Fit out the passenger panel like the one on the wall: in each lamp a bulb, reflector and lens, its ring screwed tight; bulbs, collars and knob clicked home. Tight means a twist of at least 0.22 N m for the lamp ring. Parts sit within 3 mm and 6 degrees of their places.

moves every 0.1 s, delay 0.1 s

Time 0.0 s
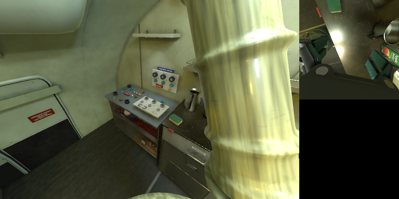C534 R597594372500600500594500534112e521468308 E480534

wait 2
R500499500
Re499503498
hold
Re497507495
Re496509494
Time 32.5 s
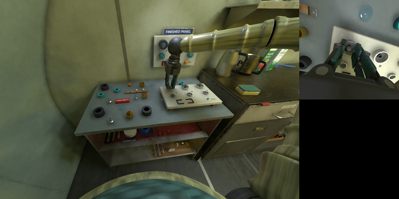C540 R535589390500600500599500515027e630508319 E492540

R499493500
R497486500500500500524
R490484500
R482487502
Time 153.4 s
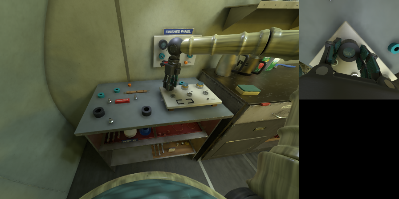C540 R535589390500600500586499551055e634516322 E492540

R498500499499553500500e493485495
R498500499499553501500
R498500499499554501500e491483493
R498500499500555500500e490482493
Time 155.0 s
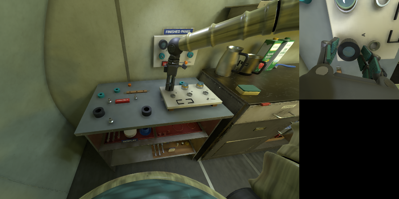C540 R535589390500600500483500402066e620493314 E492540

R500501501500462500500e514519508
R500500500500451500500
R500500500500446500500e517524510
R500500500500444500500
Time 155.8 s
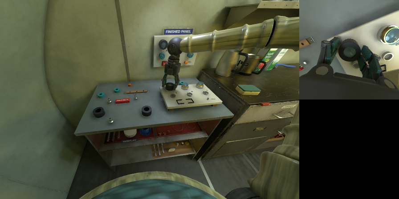C540 R534589390500600500592500460066e630508320 E492540

R500500500500447500500e508518507
R499500500500447500500
R499500500500447500500e507517506
R499500500500448500500
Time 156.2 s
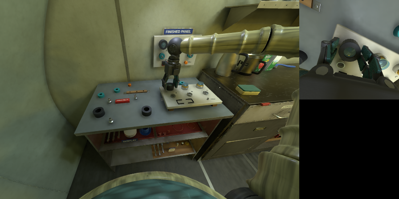C540 R534589390500600500588500547066e634517323 E492540

R500500500500448500500e506516505
R500500500500447500500
R500500499500447500500e505514505
R499500499500447500500
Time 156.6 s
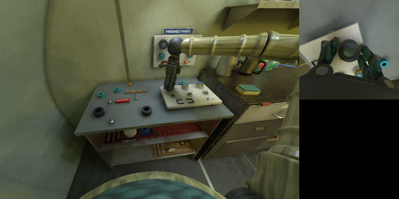C540 R534589390500600500530500596066e636523325 E492540

R499500500500447500500e504514505
R500500500500448500500
R500500500500448500500e503513504
R499499500500447501500
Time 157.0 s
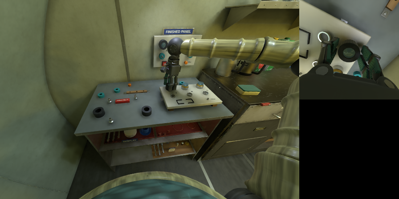C540 R535589390500600500462500593066e637528327 E492540

R500500500500447500500e503512504
R500500499500447500500
R499500499500447500500e502511504
R499500500500448500500
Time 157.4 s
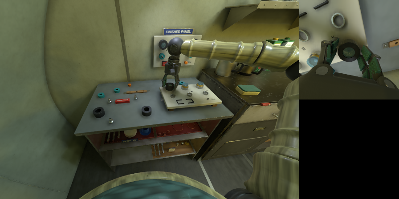C540 R534589390500600500404500529066e638534329 E492540

R500500500500448500500e502510503
R500500500500447500500
R500500500500449500500e501510503
R499499500500458500500
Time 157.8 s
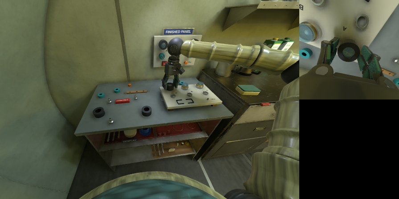C540 R535589390500600500408500462066e639537330 E492540

R499500500500469500500
R499499500500483500500
R500500499500494500500
hold
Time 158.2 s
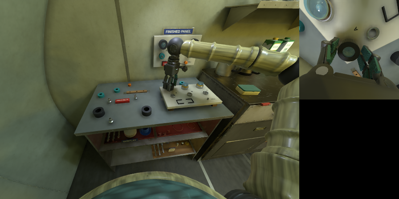C540 R534589390501600500436500424066e639538330 E492540

R500500500500500500485
hold
hold
hold
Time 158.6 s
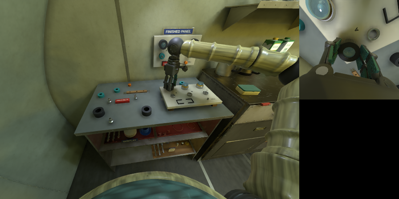C540 R535589390501600500436500423055e639538330 E492540

hold
R499500499500501500495
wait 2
R499500499500511500500e501502500
R499500499500524500500
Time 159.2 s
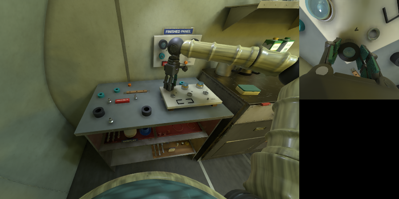C540 R535589390501600500436500423055e639538330 E492540

R499500499500537500500
R499500499500547500500e499493498
R499500499500552500500
R499500499500552500500
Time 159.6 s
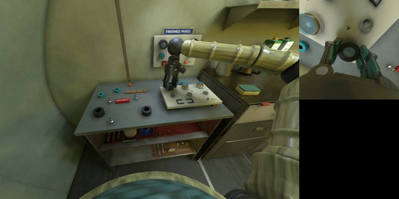C540 R535589390500600500404500473055e639536329 E492540

R499500499500552500500e499491497
R498500499500552500500
R498500499500552500500e498491497
R498500499500552500500
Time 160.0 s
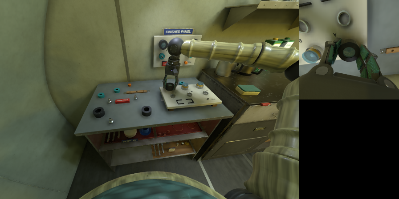C540 R535589390500600500412500548055e638531328 E492540

R498500499500552500500e498491497
R498500499500552500500
R498500499500552500500
R498500499500552500500e497488496
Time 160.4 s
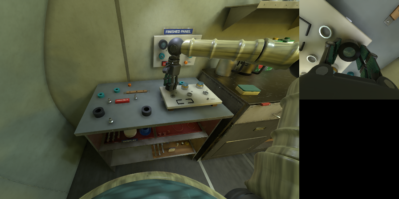C540 R535589390500600500471500596055e637526326 E492540

R498500499500552500500
R498500499499552500500e496489497
R498500499499552500500
R498500499499552500500e495487496
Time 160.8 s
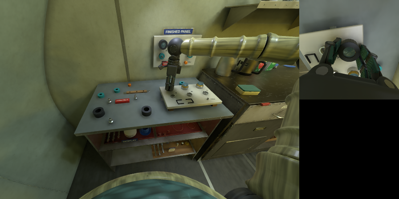C540 R535589390500600500547500589055e635521324 E492540

R498500499499552500500
R498500499499553500500e494486495
R498500499499554500500
R498500499499554500500e493484495
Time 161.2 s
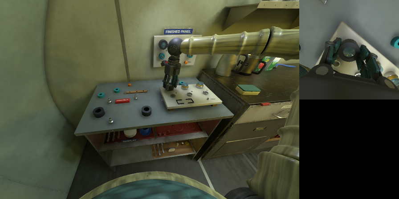C540 R535589390500600500592500539055e633516323 E492540

R498500499500555500500e493484495
R498500499500555500500
R498500499500554500500e490481493
R498500499500554500500
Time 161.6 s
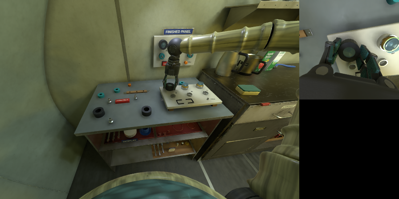C540 R535589390500600500592500460055e630509320 E492540

R498500499500555500500e488480493
R498499499500556500500
R498499500500553500500e486479492
R498499499500542501500
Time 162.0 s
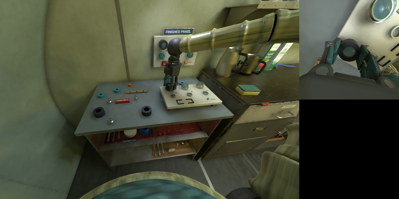C540 R535590390501600500535500406055e625500317 E492540

R498499499500530501500
R499499499500517500505
R499499499499507500504
R499499499
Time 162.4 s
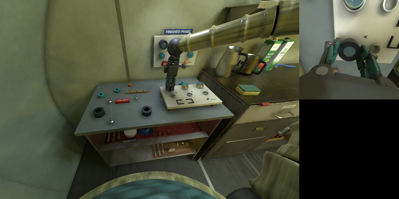C540 R535590390500600500492500400055e621494314 E492540

R499499499500500500500
hold
hold
R499499499500503500500
R499499499500506500500e499500500
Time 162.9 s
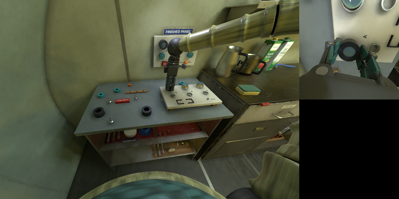C540 R535590390500600500490500401055e621494314 E492540

R499499499500508500500
R499499499500508500500
R498499499500506500500
hold
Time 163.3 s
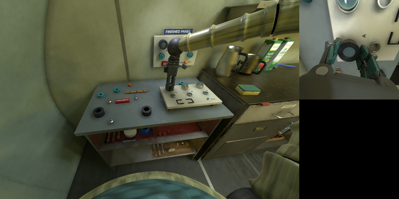C540 R535589390501600500482500402054e620494314 E492540

hold
R498499499500501501515
hold
hold
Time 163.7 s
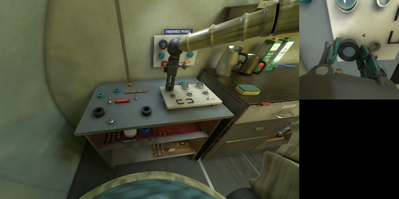C540 R534589390500600500480500402070e620493314 E492540

R500500500500501500500
hold
hold
hold
R499492500
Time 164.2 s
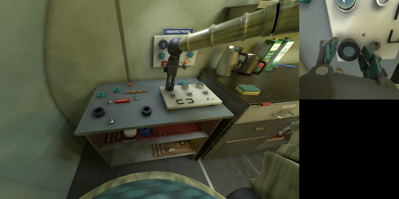C540 R535589390500600500480500402069e620493314 E492540

R498485499500500500518
R493479497500499500500e498494495
R486478494500498500500e495493497
R475481489500497500500e488491499
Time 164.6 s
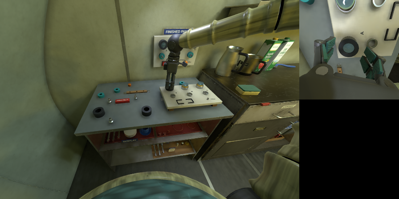C540 R533583389500600500480500402087e619491312 E492540

R465487484500495500500e481489502
R457493480500492500500e476490506
R452498479500490500500e473491510
R451503479500488500500e471493512
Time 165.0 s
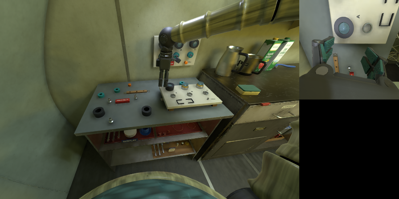C540 R520578383500600500488500401087e612487313 E492540

R451505478500486500500e470495513
R451506478500485500500e470497514
R451507478499484501500e469499515
R451508479499484501500e468500515
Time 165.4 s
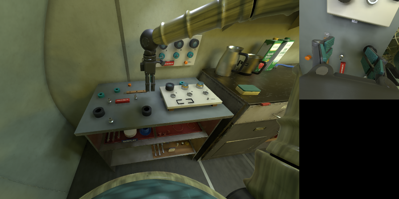C540 R499580374501600500507500400087e598484318 E492540

R451509479500484501500e467501516
R451508479500483501500e466502516
R451508478500483501500e464503515
R451508478500483501500e463504514
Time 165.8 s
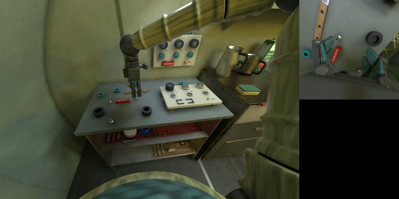C540 R478583364501600500532500405087e583484325 E492540

R451509478500484501500e461505513
R452509479500485501500e460505512
R452508479500486500500e459506511
R452508479500488500500e458506509
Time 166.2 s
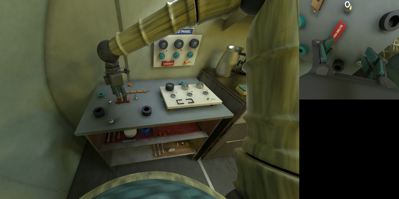C540 R454588354501600500556500417087e562486331 E492540

R453509479500490501500e458507506
R458507481500492501500e463506504
R465505484500493501500e468506503
R475504489
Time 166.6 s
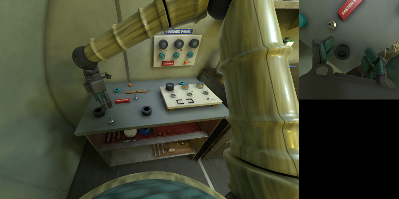C540 R435591345501600500567499426087e545489333 E492540

R484503493500498501500
R492500497
hold
R500500500
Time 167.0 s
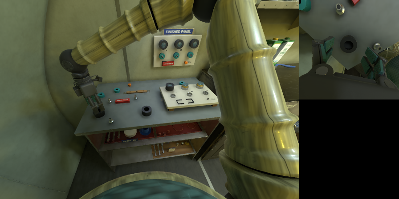C540 R429592343500600500569500428087e541489333 E492540

hold
hold
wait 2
R501500500
hold
